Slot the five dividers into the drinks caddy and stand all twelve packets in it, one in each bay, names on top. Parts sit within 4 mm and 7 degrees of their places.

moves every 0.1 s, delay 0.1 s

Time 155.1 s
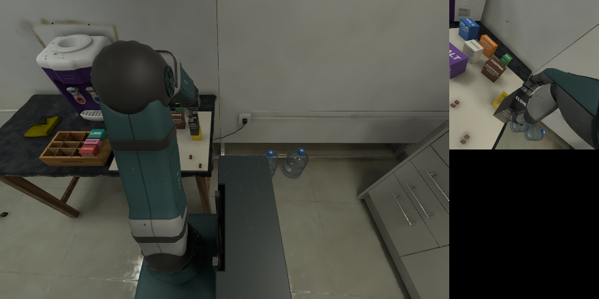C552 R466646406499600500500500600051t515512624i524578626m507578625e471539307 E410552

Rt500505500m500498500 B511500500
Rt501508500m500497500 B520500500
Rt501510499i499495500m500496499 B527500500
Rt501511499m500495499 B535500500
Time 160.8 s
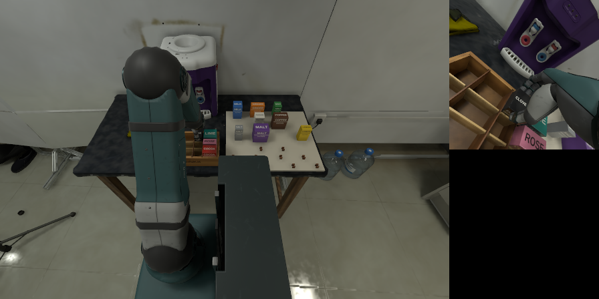C552 R468670406500600503500497600051t515512625i524578625m506578625e471548323 E410552

Rt500502500i500499500m500499500
Rt501499500i500501500m500501500
Rt501497500i500503500m500503500
Rt501495500i500507500m500506500
Rt500491500i500511500m500511500
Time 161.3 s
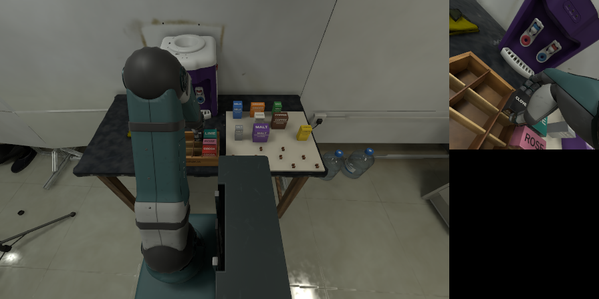C552 R468670406501600503500497600056t515510625i524580625m507581625e471548323 E410552

Rt500494500m500508500
Ri500504500
hold
hold
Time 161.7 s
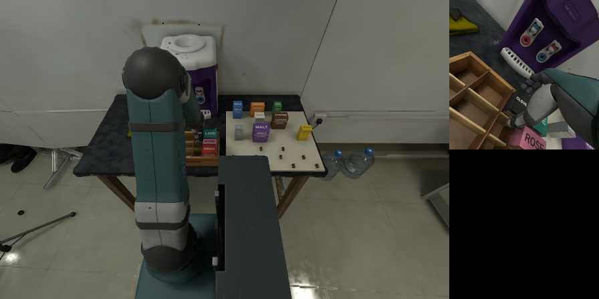C552 R468670406501600503500497600072t515503625i524590625m507589625e471548323 E410552

R500497500
R500487500
R500477503
R498474515499500500500
R496478527498499500500
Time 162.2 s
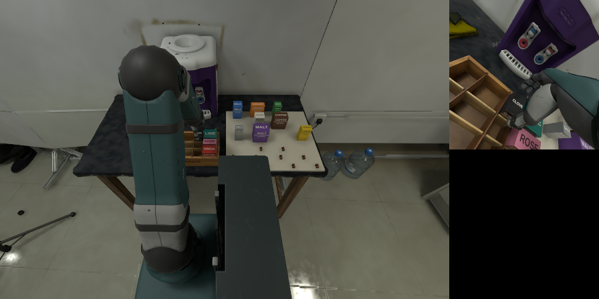C552 R468664407501600503500497600072t515503625i524590625m507589625e471545320 E410552

R495488532497499500500t500501500
R495496528
R497500516499500500500
hold
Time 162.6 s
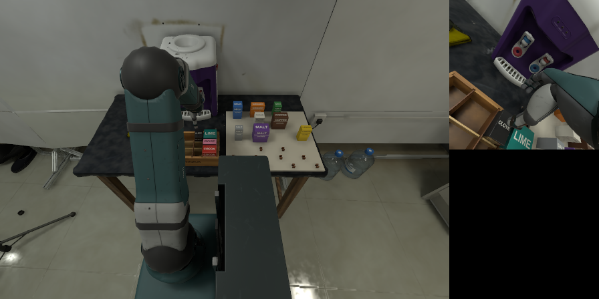C552 R467659418500600500499500600071t515504625i524590625m507590625e471548323 E410552

hold
hold
hold
B499500500
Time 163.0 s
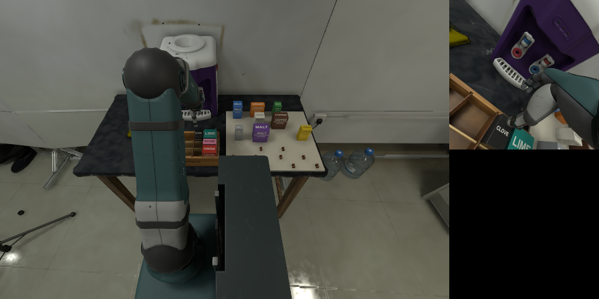C552 R466659419500600499499501600071t515504625i524590625m507590625e471548324 E410552

B495500500
B486500500
B476500500
B466500500
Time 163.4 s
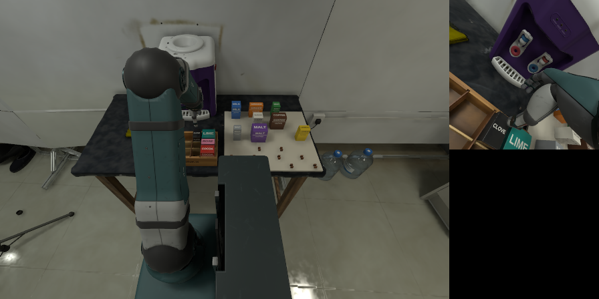C552 R467659419501600500499500600071t515504625i524590625m507590625e470549324 E410552

B458500500
B450500500
B443500500
B438500500
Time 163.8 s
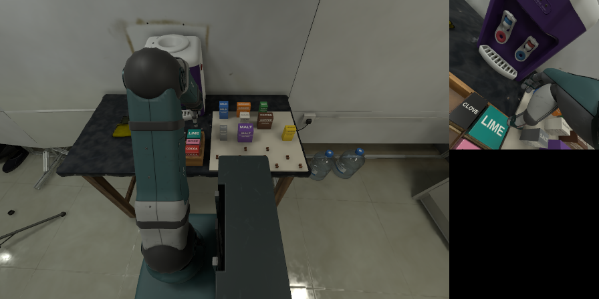C552 R467659419500600500499500600071t515504625i524590625m507590625e468548324 E410552

B434500500
B431500500
B429500500
B430500500
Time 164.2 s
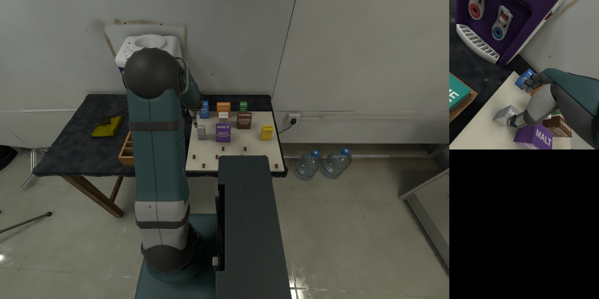C552 R467659419500600500499500600071t515504625i524590625m507590625e467548324 E410552

B431500500
B433500500
B438500500
B443500500
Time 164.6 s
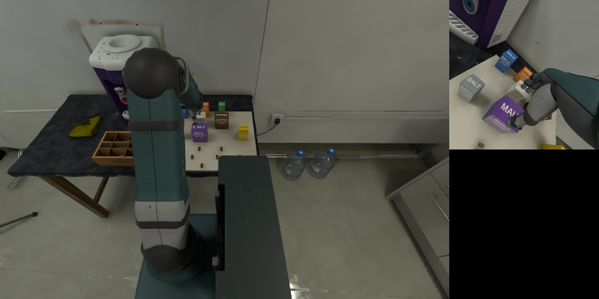C552 R466659419500600500499500600071t515504625i524590625m507590625e467548324 E410552

B450500501
B457500501
B466500500
B475500500
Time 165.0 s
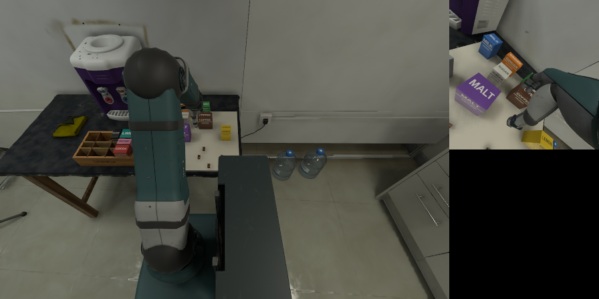C552 R466659419500600500499500600071t515504625i524590625m507590625e470548324 E410552

B485500500
hold
hold
R499500502 B500500500
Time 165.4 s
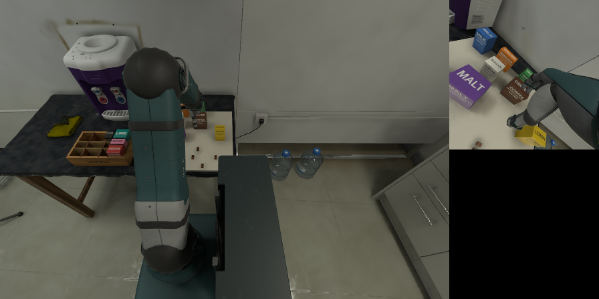C552 R466659419500600500499500600071t515504625i524590625m507590625e471548324 E410552

R501500516
R501500531
R500500545
R500500552
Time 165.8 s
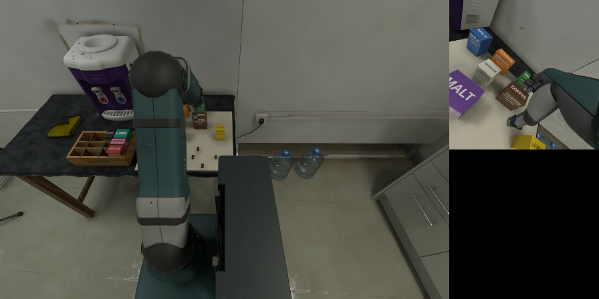C552 R466659431500600499499501600071t515504625i524590626m507590625e471554331 E410552

R501500555
R501500555
R500499549
R501499539
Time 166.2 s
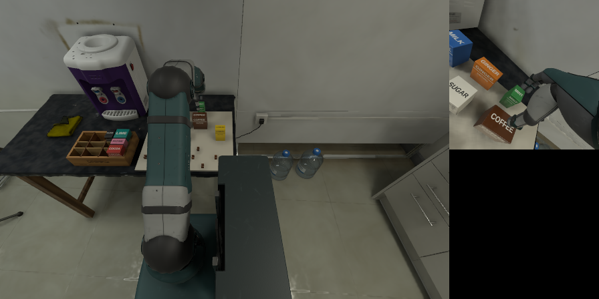C552 R466659451500600499499501600071t515504625i524590625m507590625e471566342 E410552

R501499523502501500500
R500500508
hold
hold
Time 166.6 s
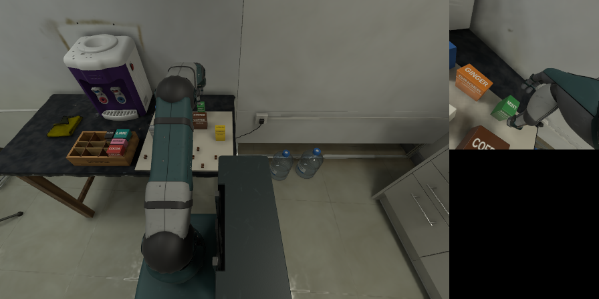C552 R466659459500600500500500600071t515504625i524589626m507590625e471575348 E410552

R501511501500499499500t500505500i500494500m500494500
R501521502t500511500i500488500m500488500
R501527502t500511500i500489500m500488500
R500524501501500500500t500510500i500489500m500489500
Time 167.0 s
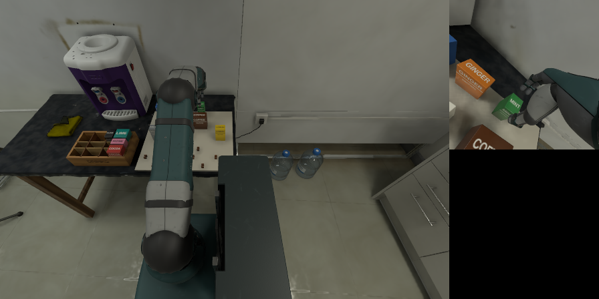C552 R467665460501600500499500600056t515511625i524581626m507581625e471577349 E410552

R500515500t500508500i500495500m500495500
Rt500502500i500496500m500496500
Rt500498500
Rt501513497i499492498m500493498
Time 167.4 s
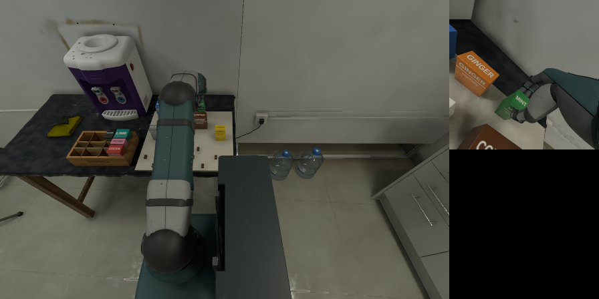C552 R467670460501600501499499600042t515517625i524574626m507574625e471580351 E410552

Rt502529492i498485496m499487495
R500498500t503535489i498482495m499484494
R500484500t502528492i498485497m499487496
R500468500t502525493i498486497
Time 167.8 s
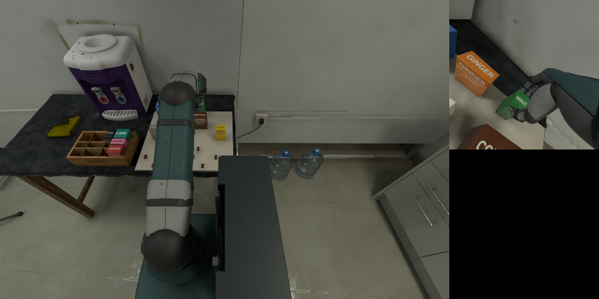C553 R467668460501600500499500600037t515520624i524572625m506572624e471579350 E410552

R500454499t501520496i499489498m500490498
R500449495t501514498i499491499m500493499
R500456480t501510499i500493499m500495499
R500468464t500507499i500495499m500496499
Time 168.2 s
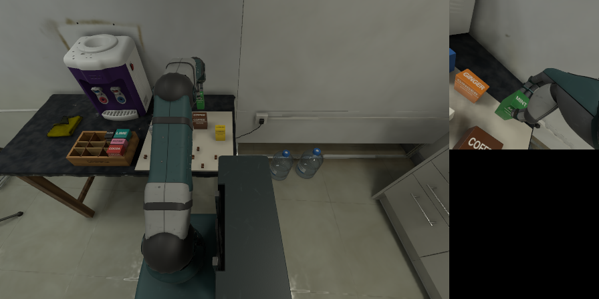C553 R467651458501600501499499600038t515519624i524572626m506572625e471572346 E410552

R501482452t500506499i500496499m500497499
R501494446t500505499i499497499m500498499
R501501444t501504500i499498500
R501502444t501503500m500499500
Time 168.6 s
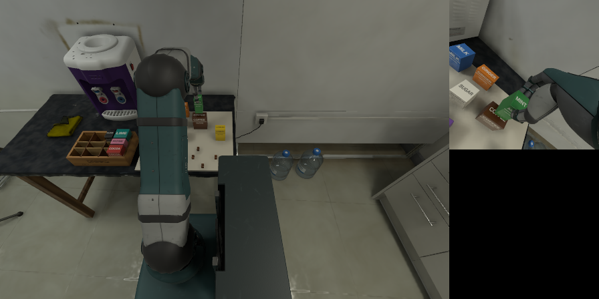C552 R467645435501600501499499600040t515517624i524572625m506572625e471551327 E410552

R501501444t501507499i500497500m500497500
R501501444t500509498i500496499
R501501444t500509499i500495499m500496499
R501501443t500506499i500496499
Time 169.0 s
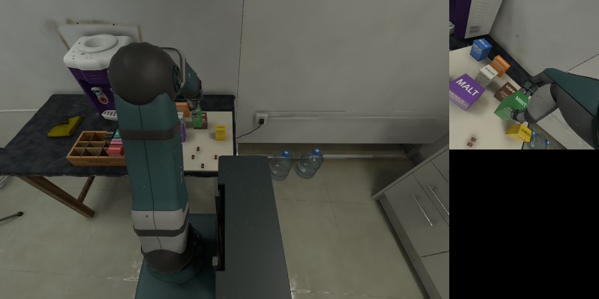C552 R468645414501600502499498600040t515518624i524572626m507572626e471543315 E410552

R501501443499500500500
R501502445m500497499
R501502452
R501501461t501509499i499496499m500496499
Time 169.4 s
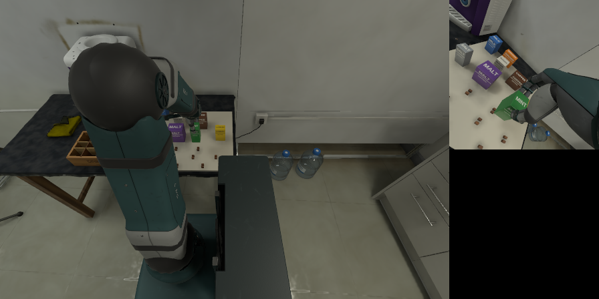C552 R468645389501600502499498600040t515517624i524571625m507572625e471534294 E410552

R501501477t501510499
hold
Ri500495500
R500500501499500500500
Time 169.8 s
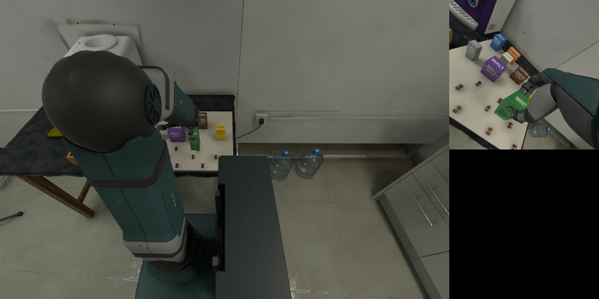C552 R469646383501600501499499600039t515518624i524572625m507572625e471533289 E410552

hold
Rt501506499i499497499m499497499
Rt501505499 B505500500
Rt501504499i499498499m499498499 B513500500
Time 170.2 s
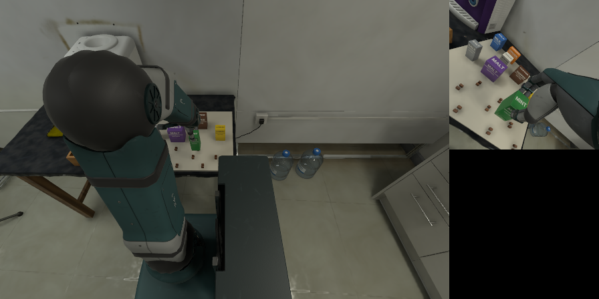C552 R468646383501600500499500600040t515517624i524572626m506572625e471533289 E410552

Rt501504500m500498500 B523500500
Rt501509499i500496499m500497499 B533500500
Rt501513499i500494499m500495499 B542500500
Rt501516498i500492499m500493498 B549500500
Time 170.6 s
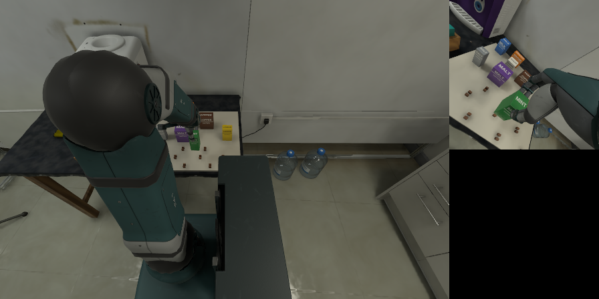C552 R468646383501600500499500600040t516517624i524572625m506571625e473533289 E410552

Rt500514498i499493499m500494498 B556500500
Rt500511498i499494499m500495498 B561500499
Rt500508499i499495499m500496499 B566500499
Rt500506499i500496499m500497499 B569500500
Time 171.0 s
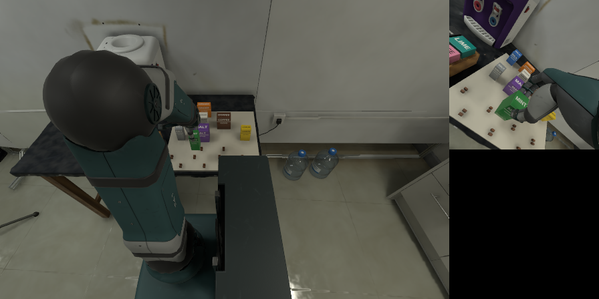C552 R468646383501600500499500600039t515518625i524571626m506571625e471533289 E410552

Rt500505499i500497499 B571500500
Rt500504500i500498500m500498500 B571500500
B569500500
Rt500508499i499496499m500497499 B566500500
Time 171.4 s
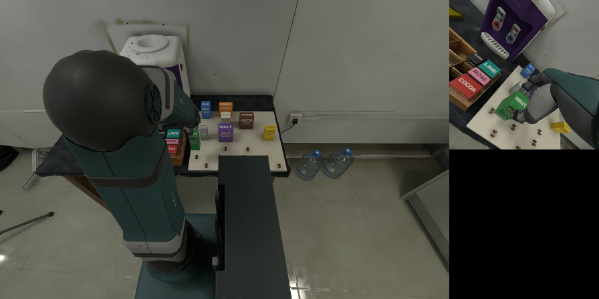C552 R469646383501600500499500600040t515517625i524572626m506572626e471533289 E410552

Rt500507499i499496499 B562500499
Rt500506499i500497499m500497499 B557500499
Rt500505500i500498500m500498500 B550500500
B542500500
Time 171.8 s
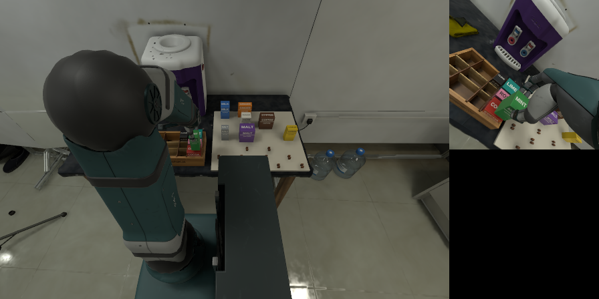C552 R469646383502600500499500600040t515517625i524571625m507572625e474533289 E410552

Rt501507499i500497500m500497499 B534500500
Rt501506499 B525500500
Rt501505499i500497499m500498499 B516500500
Rt500504499i499498499
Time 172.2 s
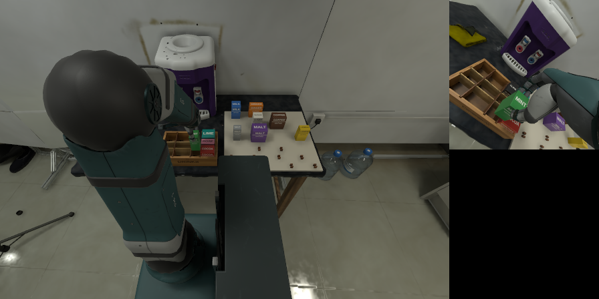C552 R469646383502600500499500600040t515517625i524572626m507572625e473533289 E410552

Rt500504500
Rt500506500i499497500
Rt500510499i500495500m499496499
Rt501514498i500494499m499494499
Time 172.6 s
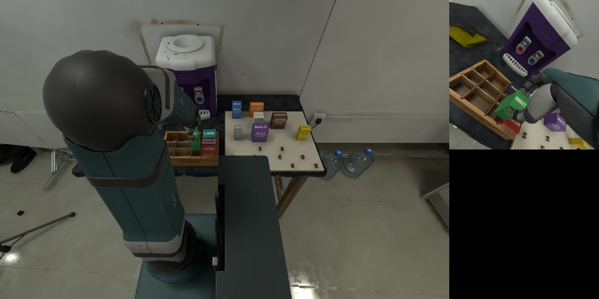C552 R469646383501600500499500600040t515517625i524572626m507572625e471533289 E410552

Rt501510498i500495499m500495499
Rt501508499i499496499m500496499
Rt500506499i499497499m500497499
Rt500505499m500498499
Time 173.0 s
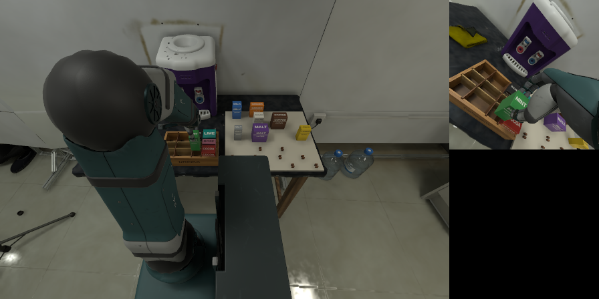C552 R469646383501600500499500600039t515518625i524572625m506572625e471533289 E410552

Rt500504500i500498500
hold
R499506500t500508499i500496499m500497499
R499515500i500496499
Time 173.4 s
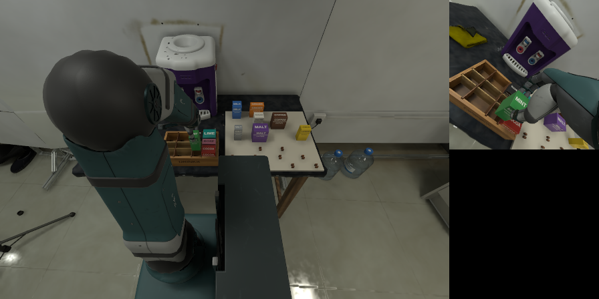C552 R469646383501600500499500600040t515517625i524572626m506572625e471533289 E410552

R499522500t500507499i500497499
R499523500t501505500i500498500m500498500
R500517500501500500500
R500507500t501506499m500497499
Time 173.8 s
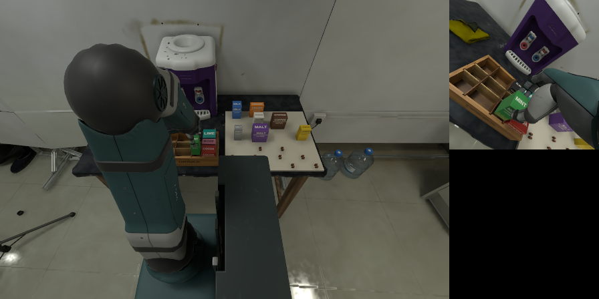C552 R468655383501600500499500600040t515517625i524572625m507572625e471535296 E410552

hold
Rt500504499m500497499
Rm500498500
R500502500t500505500
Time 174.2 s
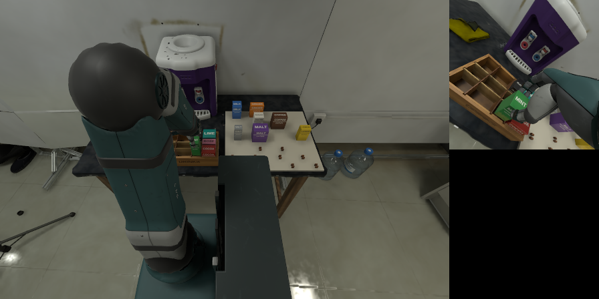C552 R468655383501600501499499600040t515517624i524572626m507572625e471535297 E410552

R499506500t500508499i499496499m499497499
R499513500499500500500
R500520500t500506499i499497499
R500526500
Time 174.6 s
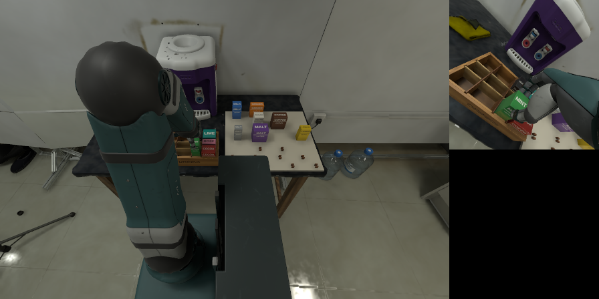C552 R468661383501600500499500600040t515517624i524572625m506572625e471537302 E410552

R500530500
R500524499t501510499i500495500m500496499
R500511499t501513498i500494499m500495498
Rm500494499
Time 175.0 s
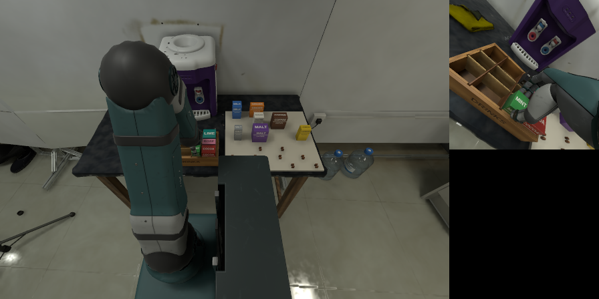C552 R468670382501600500499500600039t515518624i524571626m506572625e471540311 E410552

Rt501511499m500495499
Rt500508499i499496499m500496499
Rt500507499m500497499
Rt500504500i500498500m500498500
Rt500502500i500499500m500499500
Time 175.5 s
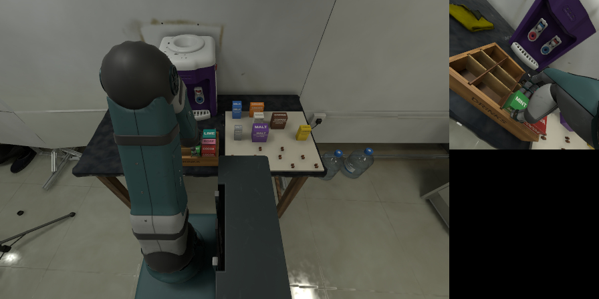C552 R468670383501600500499500600039t515517625i524571625m506571625e471540311 E410552

Rt500499500i500501500m500501500
R500500500t500497500i500503500m500503500
Rt500495500i500507500m500507500
Rt500491500i500512500m500512500
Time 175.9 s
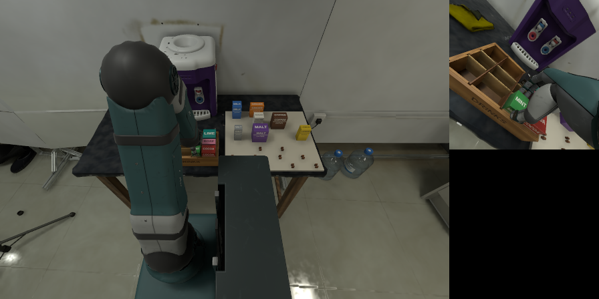C552 R468670383501600500499500600044t515515625i524574626m506574626e471540311 E410552

Rt500495500i500509500m500509500
hold
hold
hold
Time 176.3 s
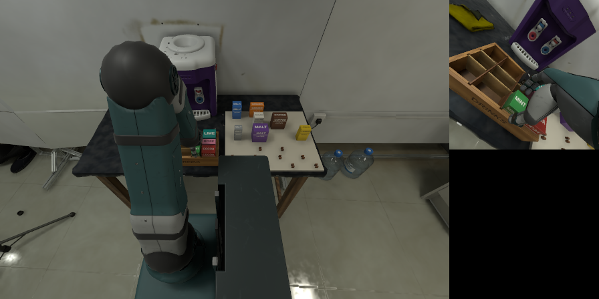C552 R468670383501600500499500600060t515510625i524584626m506584626e471540311 E410552

Rt500501500
hold
R500497500
R500487500
R500477503
R499474515
R499478528500500501500
